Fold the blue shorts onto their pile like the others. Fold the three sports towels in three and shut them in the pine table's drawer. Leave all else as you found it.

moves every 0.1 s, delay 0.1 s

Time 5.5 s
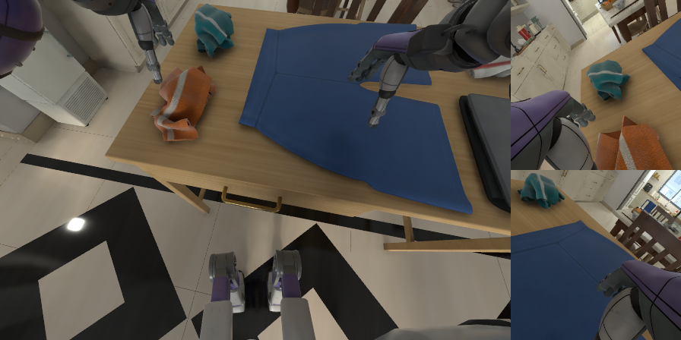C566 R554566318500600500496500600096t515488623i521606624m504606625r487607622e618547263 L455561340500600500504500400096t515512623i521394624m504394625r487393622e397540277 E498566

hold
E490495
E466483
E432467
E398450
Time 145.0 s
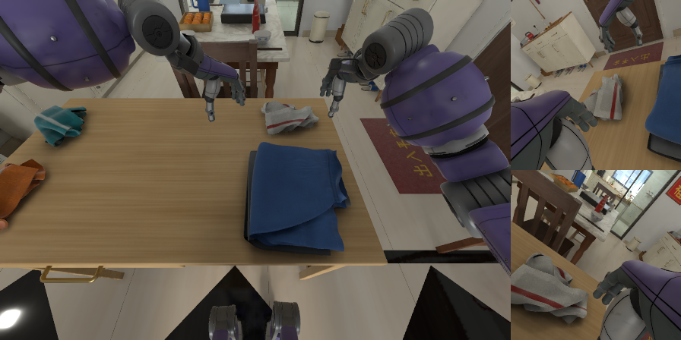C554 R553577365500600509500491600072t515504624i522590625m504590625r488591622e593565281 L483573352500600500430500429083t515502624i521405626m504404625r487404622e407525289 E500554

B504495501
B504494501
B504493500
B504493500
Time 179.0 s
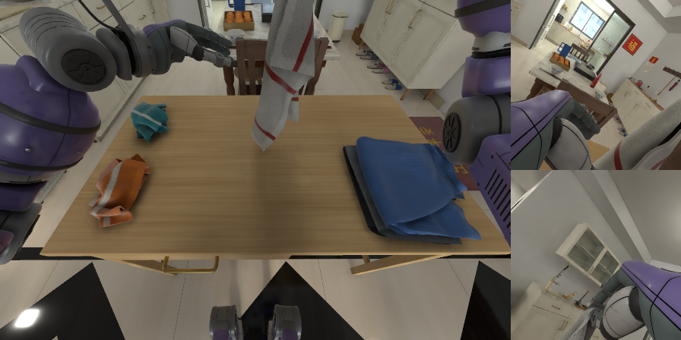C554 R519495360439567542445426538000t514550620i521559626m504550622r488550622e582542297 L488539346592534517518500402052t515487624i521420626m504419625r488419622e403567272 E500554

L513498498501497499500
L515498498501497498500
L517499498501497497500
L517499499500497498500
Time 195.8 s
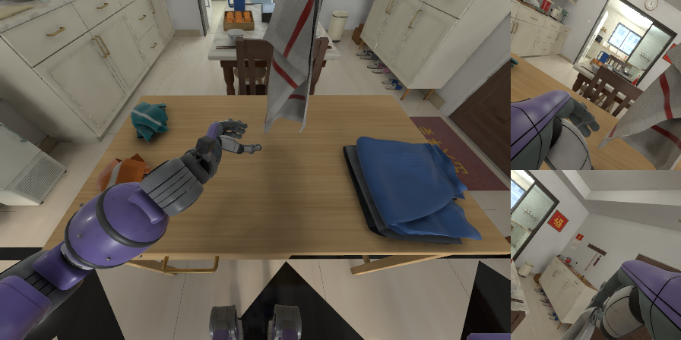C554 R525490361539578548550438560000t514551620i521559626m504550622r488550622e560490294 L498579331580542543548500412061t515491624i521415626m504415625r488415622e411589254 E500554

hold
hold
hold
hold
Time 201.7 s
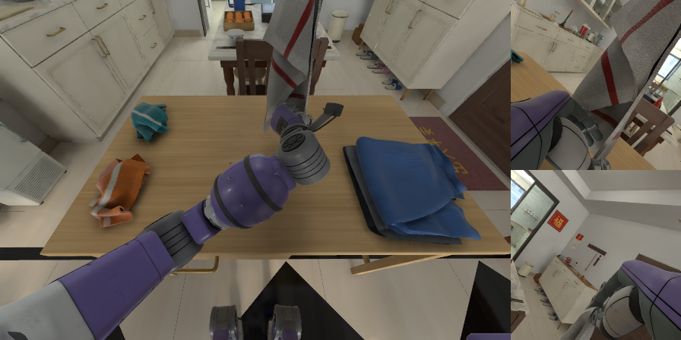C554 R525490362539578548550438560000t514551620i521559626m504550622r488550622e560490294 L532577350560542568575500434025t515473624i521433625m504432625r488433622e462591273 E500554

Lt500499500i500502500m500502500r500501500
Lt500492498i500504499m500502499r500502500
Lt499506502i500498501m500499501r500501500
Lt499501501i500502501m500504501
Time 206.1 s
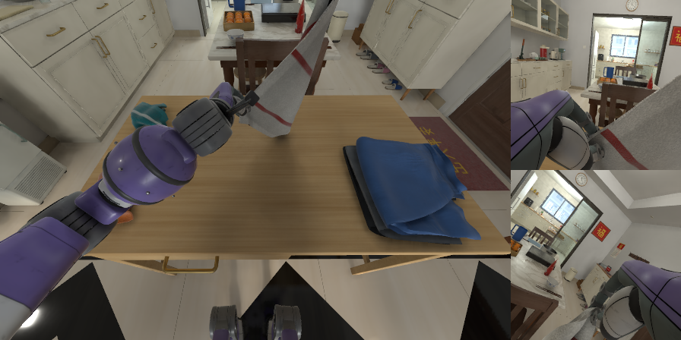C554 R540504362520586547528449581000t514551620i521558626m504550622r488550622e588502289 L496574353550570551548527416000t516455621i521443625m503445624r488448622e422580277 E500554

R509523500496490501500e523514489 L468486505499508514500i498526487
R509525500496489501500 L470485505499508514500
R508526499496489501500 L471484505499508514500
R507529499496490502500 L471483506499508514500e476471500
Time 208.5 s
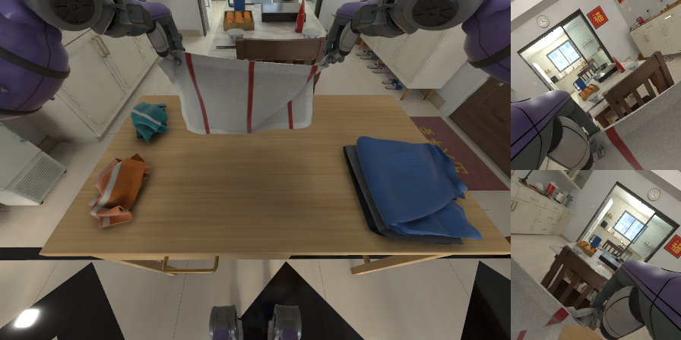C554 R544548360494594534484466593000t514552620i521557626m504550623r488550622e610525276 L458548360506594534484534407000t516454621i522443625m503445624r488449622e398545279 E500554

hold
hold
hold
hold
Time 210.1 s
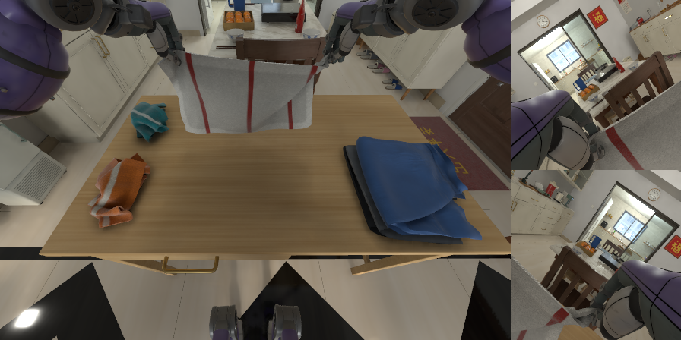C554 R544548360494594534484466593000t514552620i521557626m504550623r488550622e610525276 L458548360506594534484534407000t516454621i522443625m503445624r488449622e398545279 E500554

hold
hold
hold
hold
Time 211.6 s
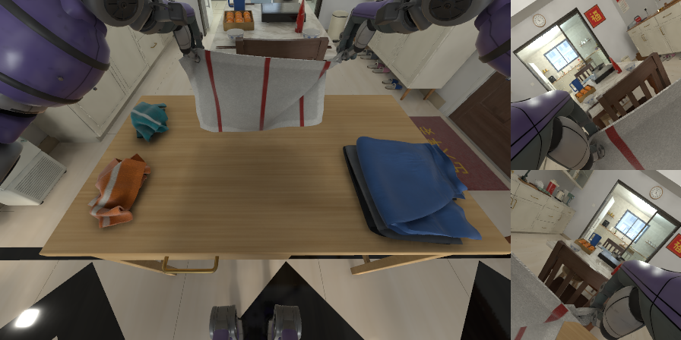C554 R556550369494594532482467593000t514552620i521557626m504550623r488550622e612526274 L468550368506594532483533407000t516454621i522443625m503445624r488449622e406545287 E500554

R517515508500498500500 L515514507500501500500
R509515503500498500500 L507516502500502500500
R503521494499498500500 L502522494499502500500t505467480
R500526487499497499500 L500526488498503500500
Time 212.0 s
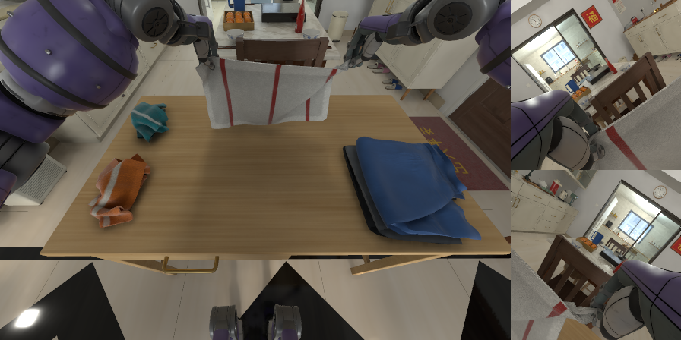C554 R562555371493595532480468592000t514552620i521557626m504550623r488550622e613528273 L474555371506594532481533407000t516454621i522443625m503445624r488449622e411547290 E500554

R500531482498497499500 L500530482498503501500
R500534478498497500500 L500533478499503501500
R500533476498497500500 L500533476499503500500t505467479i497527487m502511494
R500531476499497500500e510506482 L500531476498503500500
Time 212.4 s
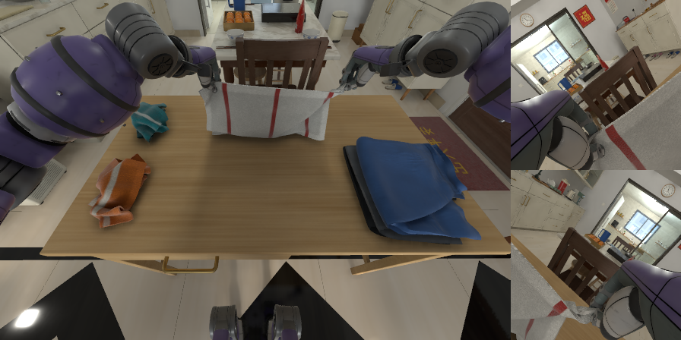C554 R562567365493595529476470592000t514552620i521557626m504550623r488550622e616532268 L474567364507595530478531407000t516454621i522443626m503445624r488449622e408553285 E500554

R500528476499497500500e509503483 L500528476498503500500
R500525476498497500500 L500526476498503501500
R500524474498496499500 L500525475498503501500m500512494
R501523474498496499500 L500523474498503500500e488505484
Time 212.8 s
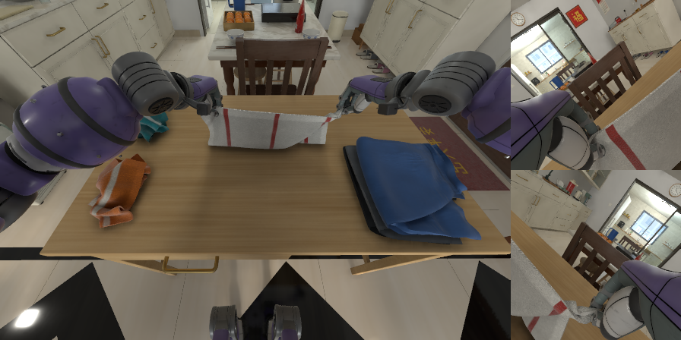C554 R562580354492596527472472592000t514552620i521557626m504550623r488550622e620534261 L474580353507596527473528408000t517454621i522443626m505444625r488449622e403559278 E500554

R501523473498497500500 L500522473499503500500r500501500
R500522472498497500500 L500522472499503501500
R500521472498497500500 L500522472498503501500
R500521472498497499500 L500522473498503500500
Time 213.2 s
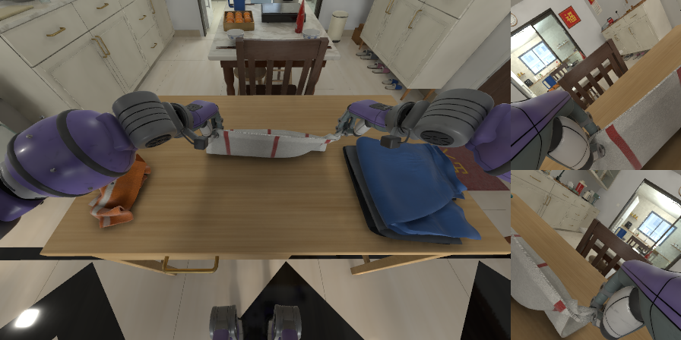C554 R562589342491596525467474591000t514552620i521557626m504550623r488550622e623536253 L474589342508596526469527409000t517454621i522443626m503445624r488450622e398562271 E500554

R500523472498496499500 L500523472498504500500
R500523473498496499500 L500523473498504501500
R500524473498496500500 L500523473498504501500
R500524473498496500500 L501523473498504501500
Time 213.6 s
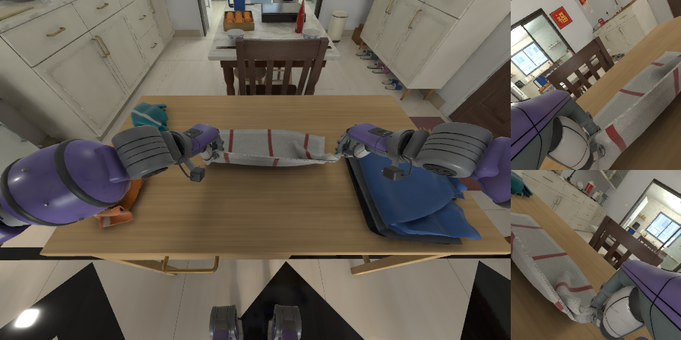C554 R563598331491597522463476590000t514552619i521557626m504550623r488550622e625537247 L474598331509597523465524410000t517454621i522443626m503445624r488450622e395564264 E500554

R500521472498496499500 L501521472498504501500
R500518470498496499500 L500519471498504501500e492499486
R500514469 L500515469498503500500
R500511469499498500500 L500512469
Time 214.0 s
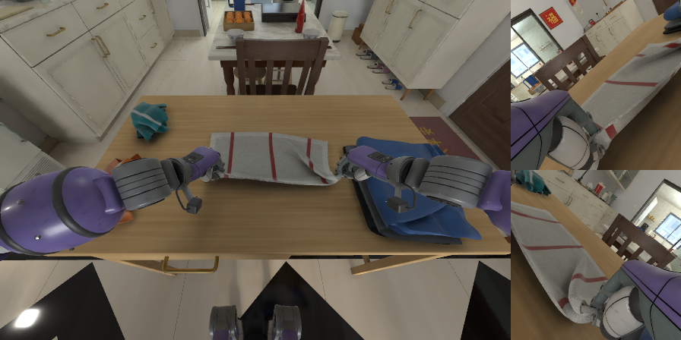C554 R563606319491598519458479588000t514552619i521557626m504550623r488550622e627536240 L475606319509598520459522411000t517454621i522443626m503445624r488450622e392565257 E500554

R500508473 L501508473499501500500
R500505480499499500500 L500505481
R500503490 L500502491
hold
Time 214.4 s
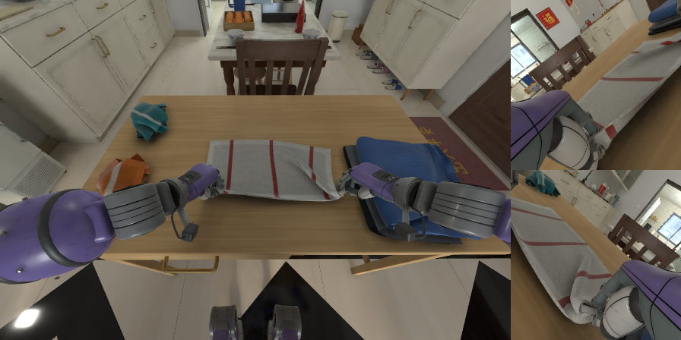C554 R563609310491598518457479588000t514552619i521557626m504550623r488550622e628534234 L475609309509598519458521411000t517454621i522443626m503445624r488450622e389566252 E500554

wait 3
Rt507527482
R501500500t506523486i498477489m501494497 L500500499t503471483i497525489m502510496r500499500
Rt503508496i499487495m501500500r499504500 Lt501487494i498514494m501504498r500496500
R501500499t501488503i499499499m500507502r499508500 Lt499506501i499502498m501497500r500491500
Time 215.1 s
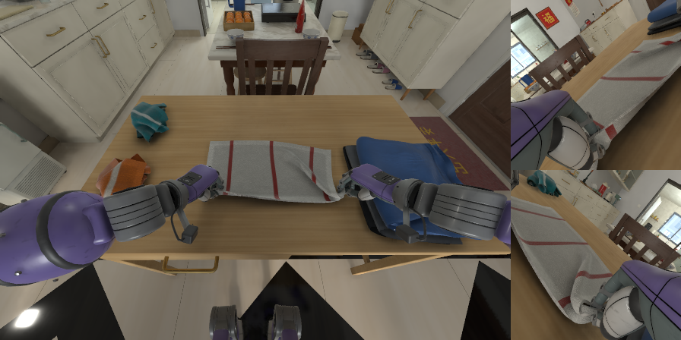C554 R563609309491598518457480588000t514552620i522557626m504551623r488550622e628534234 L475609309509598519458521411000t517454622i522443626m503445624r488450622e389566251 E500554

R501500498t501484505i499501500m500507503 L499499499t498510503i499500500m500497501r500493500
R501500498t501477505i498506499m500511502r500509500 L499499498t498516503i499495499m500492501r500491500
R501500498t502481505i499501499m500506502r500503500 L499499497i499497500m500495501r500496500
Rt501486501i499506499m500510501r500507500 Lt500510500i500492499m500492500r500492500
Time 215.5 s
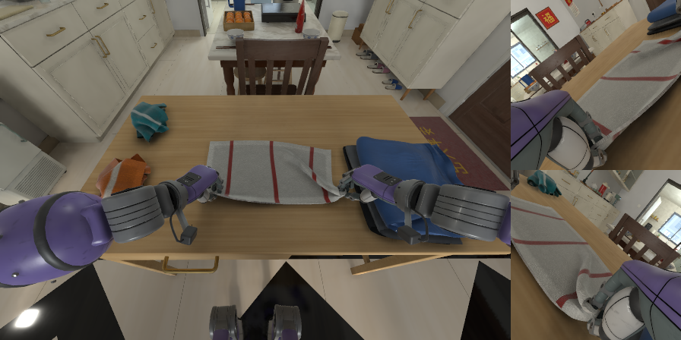C554 R563609309491598518457480588006t515538624i521560626m504557625r487558622e628534233 L474609309509598519458521411007t515463624i521442626m504442625r488442622e389565251 E500554

R500499498t500498500i499502499m500506501r500503500 L499500497t500501500i500499500m500499500r500498500
Rt500497500i499508499m500512501r500508500 L499499497t500504500i500494500m500495500r500493500
R500498498500499500500t500501499i499503499m500508500r500503500 L499498497500501501500t500501500i500497500m500498500r500497500
R500492498499496499500t500495500i500508499m500513500r500508500 L499493497499507501500t500507500i500492500m500492500r500492500
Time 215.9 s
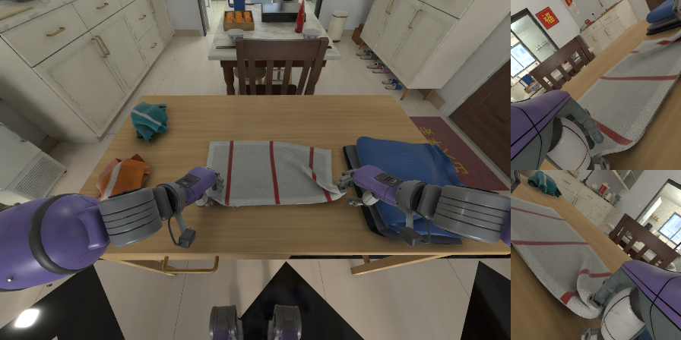C554 R563609308491598518457480588024t515527625i520567625m504565625r487565622e628533232 L474609307509598519458521411020t515471625i521436625m504436625r488436622e388565250 E500554

R500484499497492498500t500497499i500502499m500508500r500503500 L498488496498514501500t500501500i500499500m500498500r500499500
R498477499496489497500t500492500i500506499m500513500r500508500 L497483496498517501500t500506500i500494500m500494500r500494500
R496475500496488497500t500495500i500503500m500508500r500504500 L497481497498518501500t500502500i500499500m500499500r500499500
R493479503497487497500t500495500i500504500m500508500r500505500 L497483499498516502500t500506500i500494500m500494500r500494500
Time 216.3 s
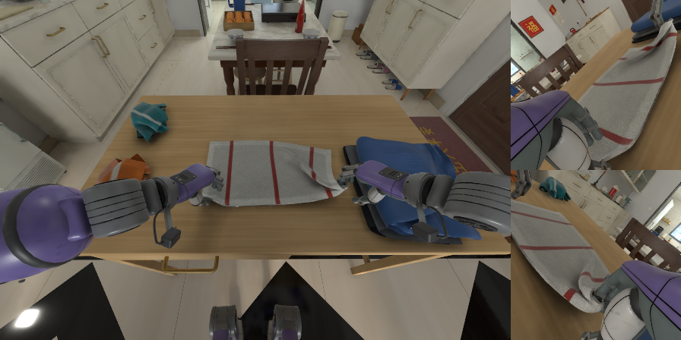C554 R563603307492599514448484584037t515523624i521576624m504576625r487571622e628531231 L473605306510598516445518419030t515475625i521431625m504430625r488430622e385558250 E500554

R489484507498486498500t500497500 L498487502498514503500t500502500i500499500m500499500r500499500
R482488513498485498500i500499500m500502500 L499491503497513503500t500504500i500496500m500496500r500496500
R476489520498485498500t500502500i500500501m500503500 L498491505497512503500t500502500i500498500m500499500r500499500
R469490526498486498500t500511499i500495501m500498501e490512547 L498491506498512503500t500503500i500497500m500497500r500497500
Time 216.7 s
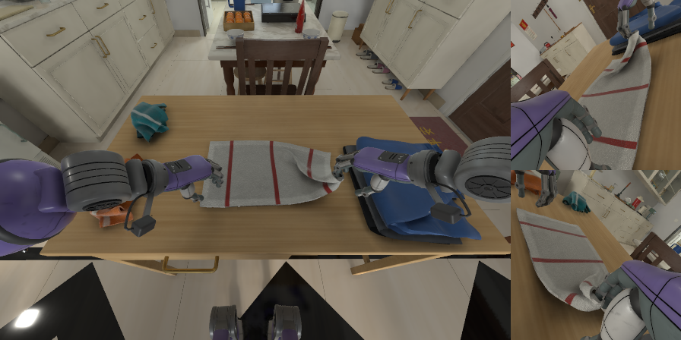C554 R559596310493599509433489573048t515518624i521580624m504582625r487576622e628532235 L473599306509599511428514432038t515480624i521426625m504426625r488426622e383551252 E500554

R464491529498486498500t500499500i500497501m500496501r500501500e485512553 L499492507498512503500
R460491532499486497500i500497500e479512557 L499493507498513503500
R456493533498486498500t500493501m500496500e473514558 L499493507498513503500i500499500m500499500r500499500
R454493535499486498500t500496500e467509558 L499494508498512503500
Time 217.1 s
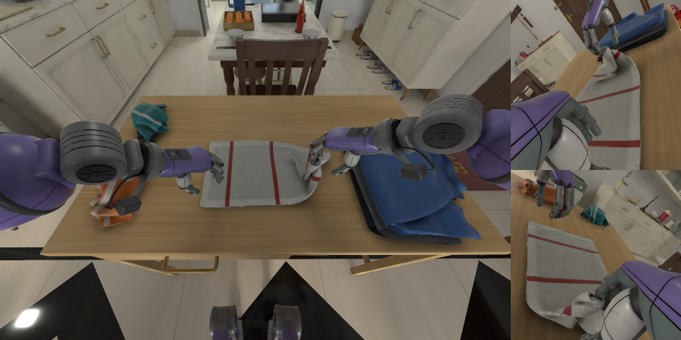C554 R545593321495600505419493558043t515520624i521577625m504579626r487577622e622538256 L472596308506600506417509445044t515482624i521424625m504424626r488423622e384548256 E500554

R452494535499486498500i500501500m501498500r501501500 L499494508498512503500t500501500r500499500
R452495533499486497500 L499495507498513503500
R453497530498486497500t500499500i500502500 L499496506498513503500i500499500m500499500
R454497526499486498500m500499499 L500498506498512502500
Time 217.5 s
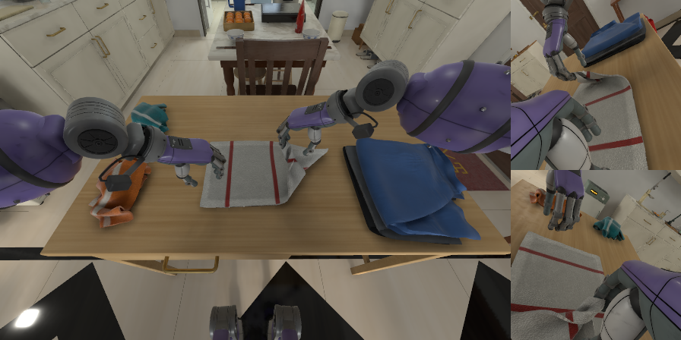C554 R526590335498600502409497541045t515517624i521576625m504577626r488578622e607541279 L471594311503600503408504460045t514483624i521423625m504423626r487422622e386548261 E500554

R456499521499487499500 L500499505498511502500t501501500
R457500518500489499500e456500529 L500500503499510501500
R459502515501491499500e459499523 L499501503500509500500e503498506
R459503514501492500500e458501520 L499502503500508499500
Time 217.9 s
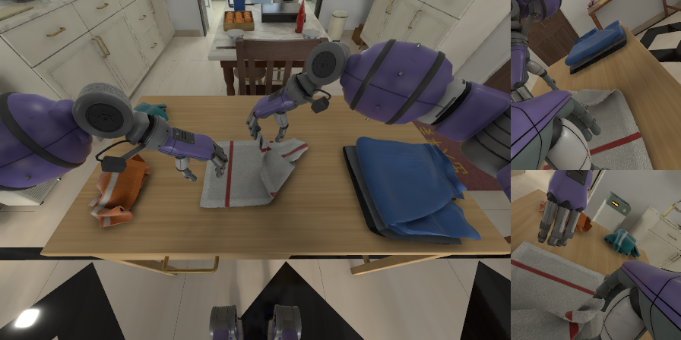C554 R508590344500600499403500523046t515516624i521578625m504577625r488578622e588543294 L471593313500600500403500476046t515484624i521422625m504422626r487422622e388549265 E500554

R457506513500492500500m500501500e455503517 L499502503500508499500
R456508512500492500500e452504515 L499504502500508499500
R456509511501492500500e452504511 L499504502500508499500
R456510509501492501500e450504508 L499505502500508499500
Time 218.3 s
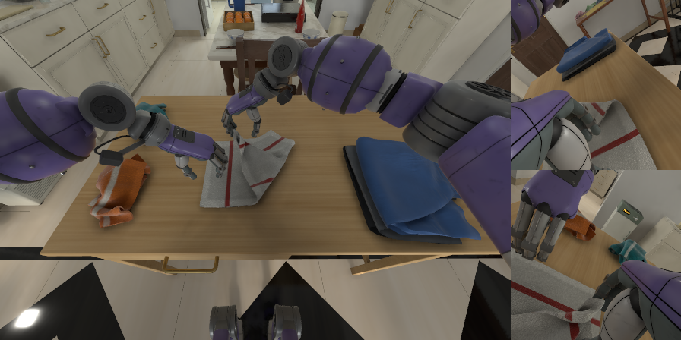C554 R493591349501600499401501513046t515516624i521578625m504577625r488578622e569543301 L471594314502600500401502486047t515484624i521422625m504422626r487422622e389548267 E500554

R457511508501493501500i500500501m500500501 L500506502500508499500
R464510506501494500500 L500506501500506499500
R475508504500496500500 L499505500500504500500
R487504502500498500500
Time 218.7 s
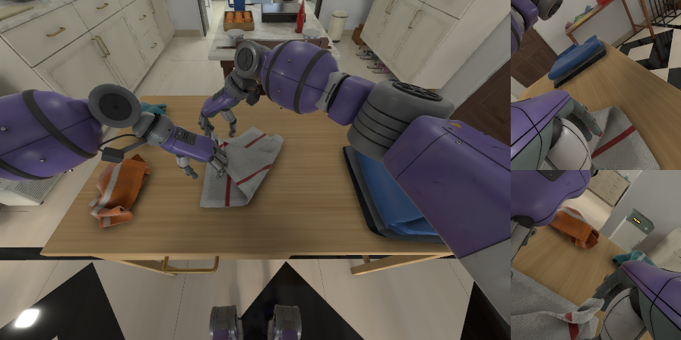C554 R475595352500600500400500502047t515516624i521579626m504578625r488578622e549545303 L471596315503600500400503497047t515484624i521422625m504422626r487422622e391550268 E500554

L500500500500501500500
Ri500499499
Rm501501499
hold
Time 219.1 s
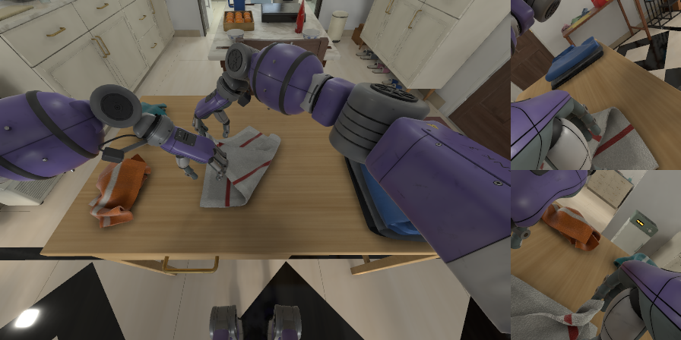C554 R470597353500600500400500499047t515516624i521578626m504577626r488578622e544545303 L470596315503600500400503500047t515484624i521422625m504422626r487422622e391550268 E500554

Ri499499500
Rm500501500
R502496499 L500503498
R506491497500502500500 L500507494
R512485494500503500500 L499512490500500501500
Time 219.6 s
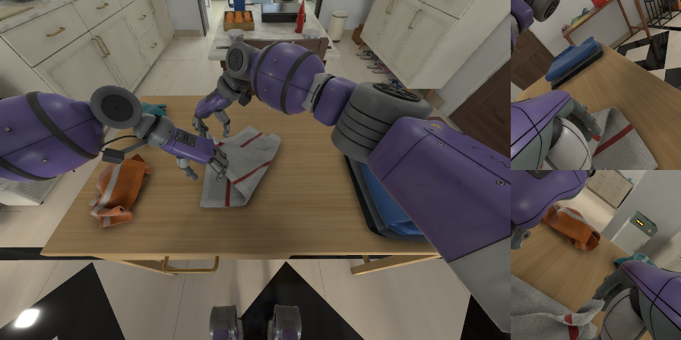C554 R471597353500600500400500499047t515516624i521578625m504577625r488578622e545545303 L471597315503600500400503500047t515484624i521422625m504422626r487422622e391550268 E500554

R517480491500504500500m500501501 L499516487500500502500
R520478490500505500500 L499517487500500502500
R521479490500505500500 L500516490501500502500
R522481489500505500500e533489497 L500514493
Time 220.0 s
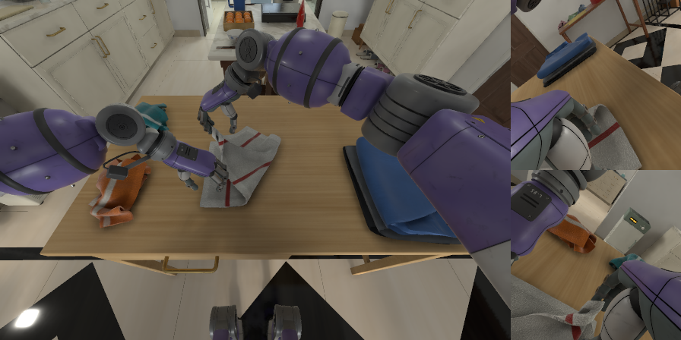C554 R478588349500600500400500506047t515516624i521578626m504578625r488578622e556542303 L470603310501600500400501500047t515484624i521422625m504422626r487422622e390552265 E500554

R523483489500505500500m500501500e532489496 L500512496
R524483489500505500500e532490494 L500511498
R525484488499505500500e530492493 L500511499
R526484488499506500500e531491491 L500509500
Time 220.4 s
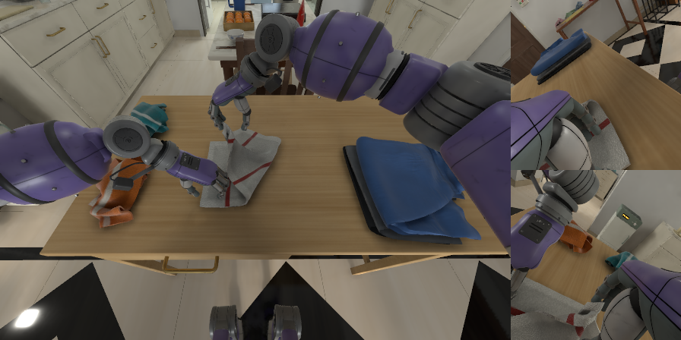C554 R486582345500600501401500512047t515516624i521578626m504578625r488578622e570538302 L470608308500600500400500500047t515484624i521422625m504422626r487422622e389553264 E500554

R526486488499506500500i500498499e531492489 L500508500
R527488487500505500500 L500507500
R527490487500505500500 L500506500
R527494488500505500500 L500504500
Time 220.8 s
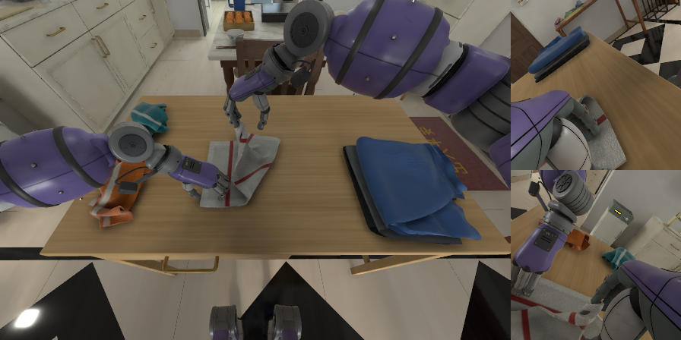C554 R498575339500600501402500521046t515516624i521576625m504578625r488578622e583535298 L470612308500600501400500500047t515484624i521422625m504422626r487422622e390555264 E500554

R527497488499506500500i500500501
R528500487499506500500i500501501
R529502487500506500500
R529504487500506500500e526498480
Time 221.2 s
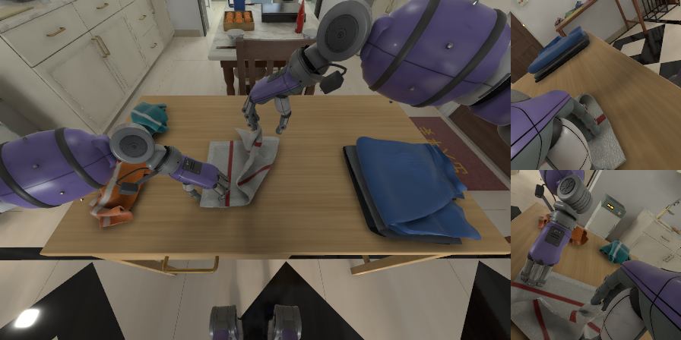C554 R509574334500600501404500529047t515516624i521577626m504579626r488578622e594534291 L470612308501600501400501500046t515484624i521423625m504422625r487422622e390555264 E500554

R529505487499506500500
R528505487499506500500m500499500
R529506486500507500500m500499499
R529506486500507500500
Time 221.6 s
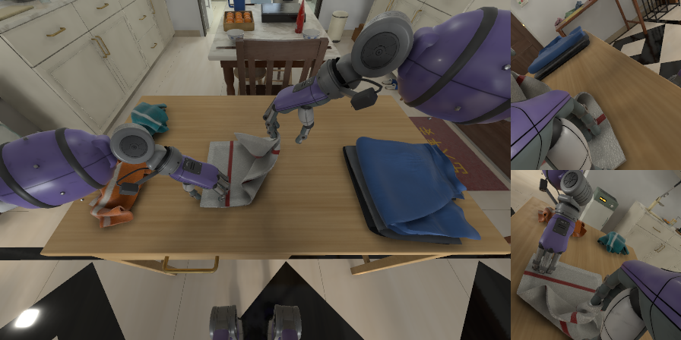C554 R521576329500600501407500538047t515516624i521577626m504579626r488578622e605535282 L470612308501600501400501500046t515484624i521423625m504422625r487422622e390555264 E500554

R528507487499506500500m500499499
R527508488500506500500i500501500m500499500 Li500499501
R526509488500506501500
R526510488501506501500
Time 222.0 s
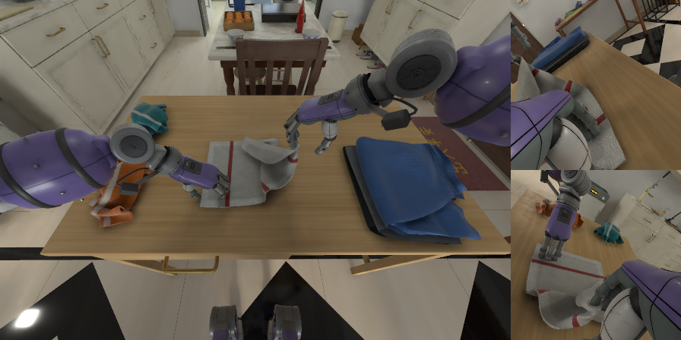C554 R532579324500600501411499546047t515516624i521577626m504578625r488578622e614535272 L470612308501600501400501500046t515484624i521423626m504422625r487422622e390555264 E500554

R525513488501507502500m501498500
R524516488501507502500i500501499
R524519488501506502500 Lm500499500
R524521489501506502500
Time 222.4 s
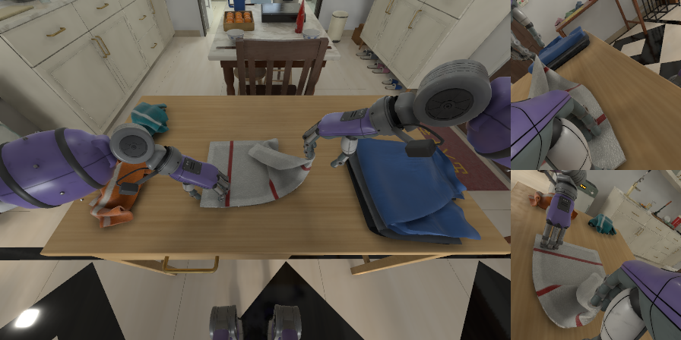C554 R543585319497600503416496554046t515516624i521577625m504578625r488578622e621536259 L470612308501600501400501500046t515484624i521423626m504422625r487422622e390555264 E500554

R523521489501506502500i500502500
R523520489502507502500 Li499499500
R523520488502507502500
R523520489501506502500i500501501 Li499499499
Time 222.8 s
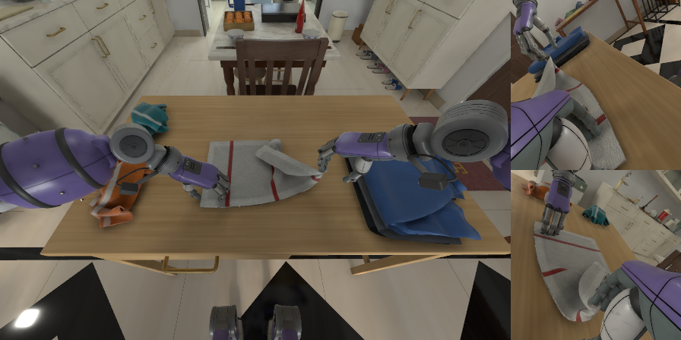C554 R552593314494600506421492561047t515516624i521578625m504577625r488578622e625536247 L470612308501600501400501500046t515484624i521423626m504422625r487422622e390555264 E500554

R523520489501505502500 L500502500
R524520489502505502500
R523520488502505502500 Li500499500
R520517490502504502500m500500501
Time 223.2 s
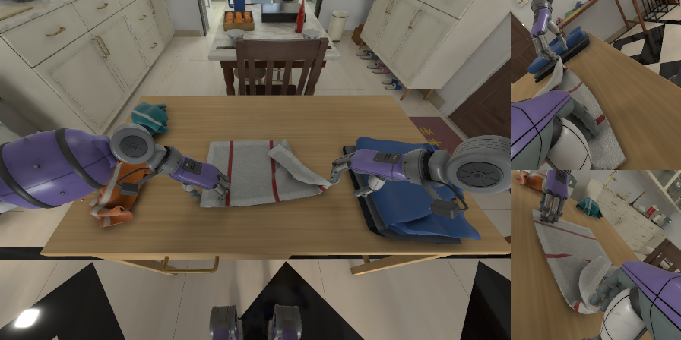C554 R561601310492599508427488567047t515516624i521578626m504577625r488578622e627533237 L470612308501600501400501500047t515484624i520422625m504422625r487422622e390555264 E500554

R515513493501503502500 Li501499501
R509507497501502501500
R504503499
Ri499499500m499500499
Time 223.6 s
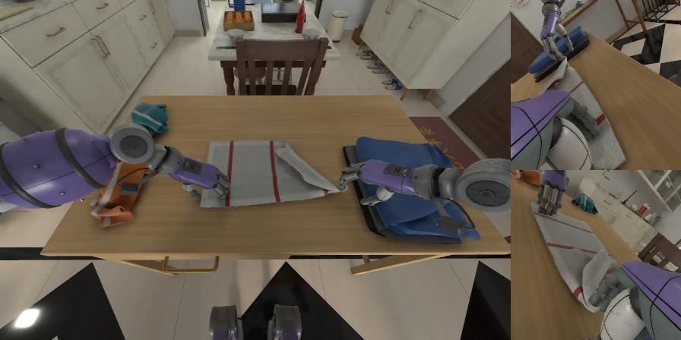C554 R567606307490599511430485570047t515516624i521579626m504577626r488578622e628531231 L470612308501600501400501500047t515484624i521422625m504422625r487422622e390555264 E500554

hold
R500500500 Lm500499501
Rt500499500m500501500r500501500
R500499500m501502500
R501497499499500500500i500500499 Li501499500
R502495499499500499500t500499500i500501499m501503500r500502500
R502494498499500499500t500499500
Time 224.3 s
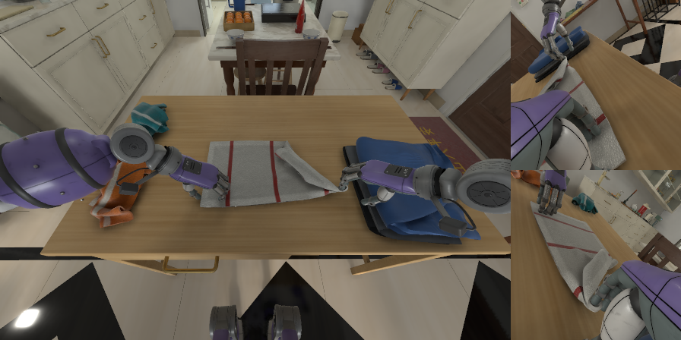C554 R567605307490599510430486570048t515515624i521579626m504578625r488579622e628531231 L470612308501600501400501500047t515484624i521422626m504422625r487422622e390555264 E500554

R502494499m500503500
R502494499t500498500i500501500m500503500r500502500 Li500499500
R502494499499500499500
R502495498
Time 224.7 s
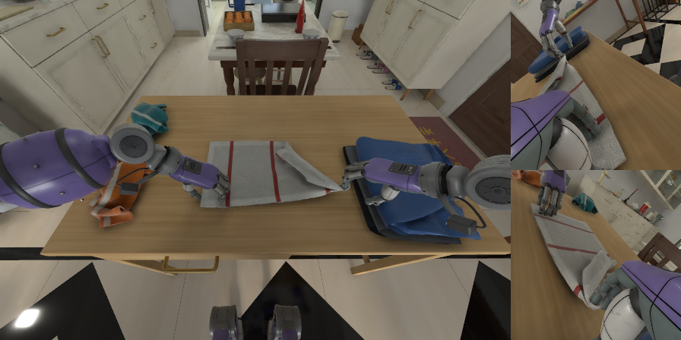C554 R568603306491599509429487570051t515514624i521581625m504581625r488580622e628530230 L470612308501600501400501499047t515484624i521422625m504422625r487422622e390555264 E500554

R502495499499500499500
R502495499t500499500i500500501m500502500r500501500
R502494499499500500500
R503494499499500500500
